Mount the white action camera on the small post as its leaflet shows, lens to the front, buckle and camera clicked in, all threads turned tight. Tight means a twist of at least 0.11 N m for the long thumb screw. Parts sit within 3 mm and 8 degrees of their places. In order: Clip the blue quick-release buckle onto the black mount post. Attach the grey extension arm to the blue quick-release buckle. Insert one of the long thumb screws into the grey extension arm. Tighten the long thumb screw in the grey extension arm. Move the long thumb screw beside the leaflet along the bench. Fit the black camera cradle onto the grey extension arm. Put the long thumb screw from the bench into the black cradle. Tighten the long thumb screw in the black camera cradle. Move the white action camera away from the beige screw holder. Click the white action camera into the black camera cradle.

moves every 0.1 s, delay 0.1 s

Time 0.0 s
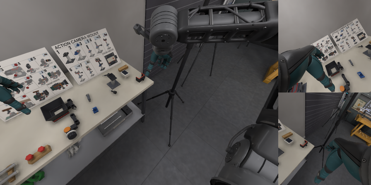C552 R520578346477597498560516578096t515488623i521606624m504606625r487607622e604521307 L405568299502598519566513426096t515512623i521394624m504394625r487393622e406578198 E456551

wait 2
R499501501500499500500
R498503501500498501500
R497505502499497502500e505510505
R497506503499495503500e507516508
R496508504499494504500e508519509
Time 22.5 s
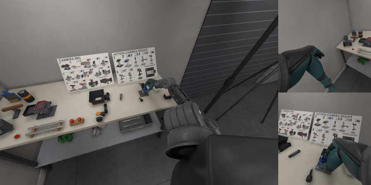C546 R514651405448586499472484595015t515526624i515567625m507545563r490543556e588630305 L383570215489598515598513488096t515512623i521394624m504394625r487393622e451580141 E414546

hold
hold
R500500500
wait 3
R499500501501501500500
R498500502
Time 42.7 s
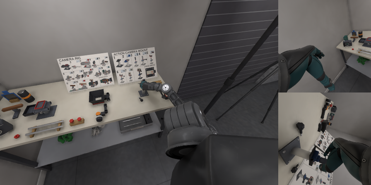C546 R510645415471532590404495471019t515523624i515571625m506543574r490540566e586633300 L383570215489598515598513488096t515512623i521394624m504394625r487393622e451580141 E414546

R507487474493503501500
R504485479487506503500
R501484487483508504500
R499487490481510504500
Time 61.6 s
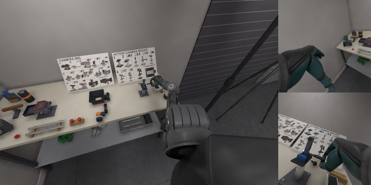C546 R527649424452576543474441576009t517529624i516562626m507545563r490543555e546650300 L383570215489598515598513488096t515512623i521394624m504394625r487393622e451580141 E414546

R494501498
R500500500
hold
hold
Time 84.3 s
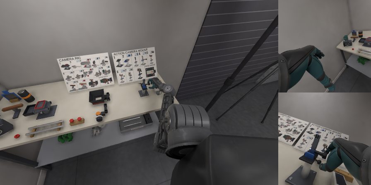C546 R522653424452576543475441577017t515524625i515569625m507543574r490540566e534651299 L383570215489598515598513488096t515512623i521394624m504394625r487393622e451580141 E414546

R498484504
R502483492i500501500
R503479489t501506499e498501496
R504478490t502509499
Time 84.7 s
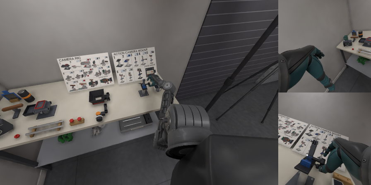C546 R521648425452577543475441577024t513517625i515569625m507543574r490540566e535650303 L383570215489598515598513488096t515512623i521394624m504394625r487393622e451580141 E414546

R504488488t503513498
R505502486t503514498
R502516493t501506499
R499519503t500499500
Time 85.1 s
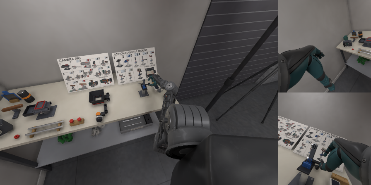C546 R523644419452576543475441577013t516528624i515569625m507543574r490540566e535651299 L383570215489598515598513488096t515512623i521394624m504394625r487393622e451580141 E414546

R497513508t499496501
hold
hold
hold
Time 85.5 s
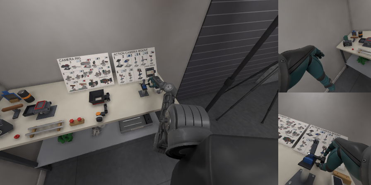C546 R522649421452576543475441577017t515525624i515569625m507543574r490540566e535651299 L383570215489598515598513488096t515512623i521394624m504394625r487393622e451580141 E414546

hold
R500501500t500506500i500496500
hold
R499501500t500506500i500496500
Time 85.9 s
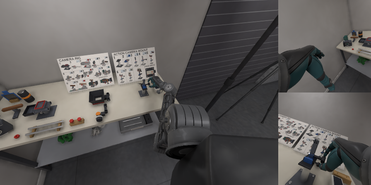C546 R522649421452576543475441577014t515527625i515568625m507543574r490540566e535651299 L383570215489598515598513488096t515512623i521394624m504394625r487393622e451580141 E414546

R499500500t500500499i500496500
Rt501508498i501493499m500500499
Rt502524492i503479493m500500497r500500497
Rt504537483i506467483
Rt505540480i507463480m500500497r500500497
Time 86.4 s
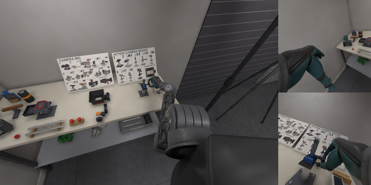C546 R522649421452577543475441577008t515531624i515564625m507543573r490540565e534651299 L383570215489598515598513488096t515512623i521394624m504394625r487393622e451580141 E414546

Rm500500497r500500497
Ri507463480m500500497r500500497
Rm500500497
Rm500500497r500500497
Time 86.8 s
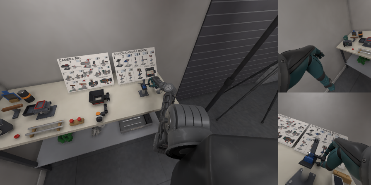C546 R522649421452577543475441577007t515532624i515564625m507544569r490540561e534651299 L383570215489598515598513488096t515512623i521394624m504394625r487393622e451580141 E414546

hold
Rm500500497r500501497
hold
Rm500500497r500501498
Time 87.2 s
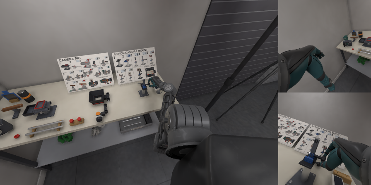C546 R522649421452577543475441577007t515532624i515564625m507544566r490541558e534651299 L383570215489598515598513488096t515512623i521394624m504394625r487393622e451580141 E414546

hold
hold
Rm500501499r500502499
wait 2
R499498501497500499500
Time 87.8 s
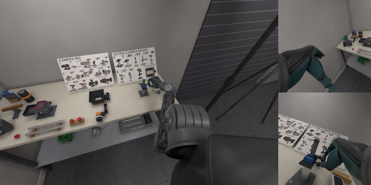C546 R522649421452577543475441577008t515532624i515564625m507544563r490543556e534651299 L383570215489598515598513488096t515512623i521394624m504394625r487393622e451580141 E414546

R499498501494500499500
R499497502492500498500
R499498502491500497500
R499497502490500497500
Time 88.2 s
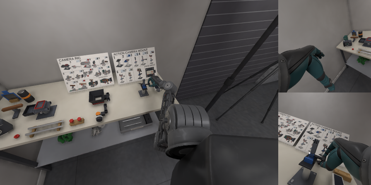C546 R522649421454581536474448582008t514531624i515563625m507545563r490544555e535650301 L383570215489598515598513488096t515512623i521394624m504394625r487393622e451580141 E414546

R499497502489500497500e502497515
R500498501491500497500t507540480i507465482
R500498501493500498500
R500498500495500498500
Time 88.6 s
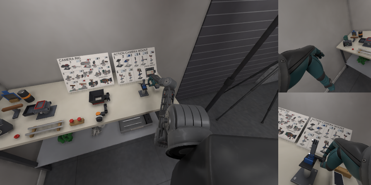C546 R522649421457587526473460588009t514530624i515563624m507545563r490544555e536650306 L383570215489598515598513488096t515512623i521394624m504394625r487393622e451580141 E414546

R500498500496500498500
R500498500496500498500
R500500500501500500500
R500500500502500501500t508542479
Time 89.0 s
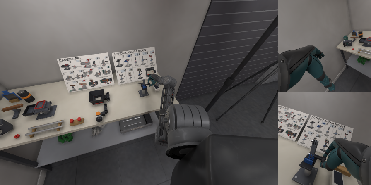C546 R522649421459589522472465590009t514530624i516562624m507545563r490544555e537649308 L383570215489598515598513488096t515512623i521394624m504394625r487393622e451580141 E414546

hold
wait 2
Rt505529489i504477491
Rt501507498i501494498
Rt500498500i500501500
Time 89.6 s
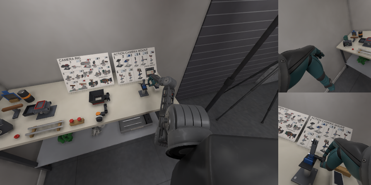C546 R522649421458587524473462589009t515529625i517562624m507545563r490544555e537649307 L383570215489598515598513488096t515512623i521394624m504394625r487393622e451580141 E414546

Rt500497500i499503500
Rt500493499i499507500m500500501r500499501
Rt501490499i499512501m500499506r500498505
Rt500493500m500498507r500497506
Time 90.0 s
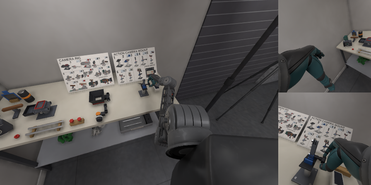C546 R522649421458588524473463589017t514524624i516567624m507544563r490543556e537649307 L383570215489598515598513488096t515512623i521394624m504394625r487393622e451580141 E414546

Rt501497500i500503501m499499507r500497507
Rt500501500m499500506r500499505
Ri500498500r500500504
hold
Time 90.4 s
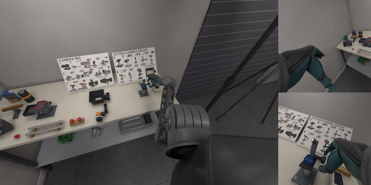C546 R522649421458588524473463589024t515519624i515573626m506543572r490540564e537649307 L383570215489598515598513488096t515512623i521394624m504394625r487393622e451580141 E414546

hold
Rr500500501
Rm500500501
R500501500
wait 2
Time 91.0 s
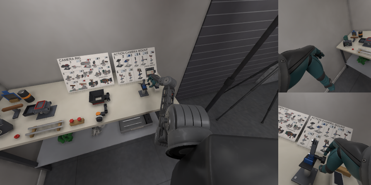C546 R522649421458588524473463589024t515520624i515574625m506543574r490540566e537649307 L383570215489598515598513488096t515512623i521394624m504394625r487393622e451580141 E414546

hold
R512494502t500499500i500502500
R522486504500501499500
R520471510499505493500
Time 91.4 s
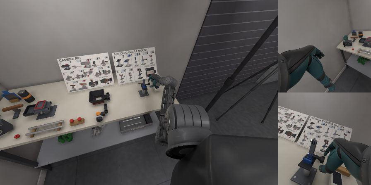C546 R525648422458588524473463589024t515519624i515574625m506543574r490540566e538649308 L383570215488598515598513488096t515512623i521394624m504394625r487393622e451580141 E414546

R507460514497510487500
R491458518495515482500
R481465518495518479500e492487534
R476477518495519477500
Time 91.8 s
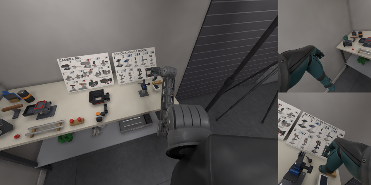C546 R527634427479595525481471594026t515519624i515575625m506543574r490540566e541646317 L383570215489598515598513488096t515512623i521394624m504394625r487393622e451580141 E414546

R476489518495519477500
R477504519495519477500
R477516519495519477500
R477531518495519477500
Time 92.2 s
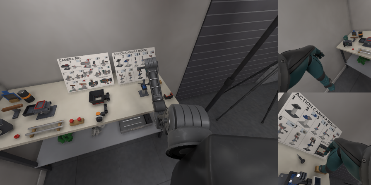C546 R519631435516597519500481598026t515519624i515575625m506543574r490540566e536640330 L383570215489598515598513488096t515512623i521394624m504394625r487393622e451580141 E414546

R477541517495518477500
R480549516496516479500
R482551514496515481500
R486549511497512485500
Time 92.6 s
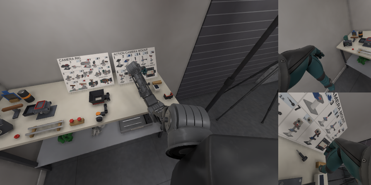C546 R511647441547588505519484597026t515519624i515576625m506543574r490540566e529634338 L383570215488598515598513488096t515512623i521394624m504394625r487393622e451580141 E414546

R489542508498509488500
R493531505499506492500
R495521504499504495500
R497511502
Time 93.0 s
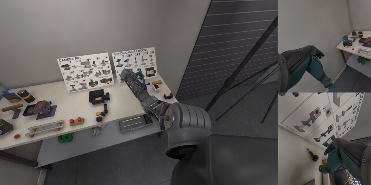C546 R508662444560580496529483594026t515519624i515575625m506543574r490540566e520626344 L383570215488598515598513488096t515512623i521394624m504394625r487393622e451580141 E414546

R499505501
hold
hold
hold
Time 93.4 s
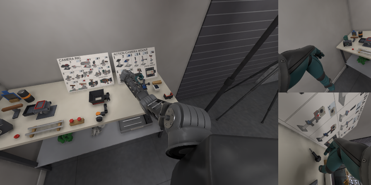C546 R507664445561579495529483594026t515519624i515576625m506543574r490540566e518625345 L383570215489598515598513488096t515512623i521394624m504394625r487393622e451580141 E414546

R500507505500502500500
R501514509500503500500
R504516508
R506515503
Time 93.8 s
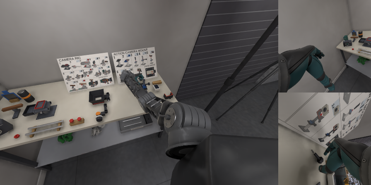C546 R508668447561579493532483593026t515519624i515576625m506543574r490540566e515622347 L383570215489598515598513488096t515512623i521394624m504394625r487393622e451580141 E414546

R507512499
R504507499
R501502500
hold
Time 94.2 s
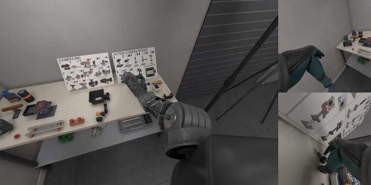C546 R509671447561579493532483593026t513519624i515576625m506543574r490540566e516621348 L383570215489598515598513488096t515512623i521394624m504394625r487393622e451580141 E414546

Rt502500501
hold
Rt503499501
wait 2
R501500499t502506500i500495500
R501499499
